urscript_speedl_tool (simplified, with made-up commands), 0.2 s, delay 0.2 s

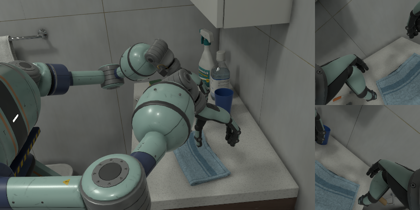R 123 482 640, 1 100 1, 99 -1 17, 69, tips 15 5 125, 21 89 125, 4 89 125, -12 89 121. L 82 481 852, 1 100 0, -99 0 -16, 69, tips 15 -5 125, 21 -89 126, 4 -89 125, -12 -90 122. Camera 1479, -4 49 87, 100 7 0

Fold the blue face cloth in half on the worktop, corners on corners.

right: speedl(in_tool([0.000, 0.000, 0.000, 0.00, 0.00, 0.00]), a=5)
right: rq_move(69)
right: set_thumb([0.000, 0.000, 0.000])
right: set_index([0.000, 0.000, 0.000])
right: set_middle([0.000, 0.000, 0.000])
right: set_ring([0.000, 0.000, 0.000])
left: speedl(in_tool([0.000, 0.000, 0.000, 0.00, 0.00, 0.00]), a=5)
left: rq_move(68)
left: set_thumb([0.000, 0.000, 0.000])
left: set_index([0.000, 0.000, 0.000])
left: set_middle([0.000, 0.000, 0.000])
left: set_ring([0.000, 0.000, 0.000])
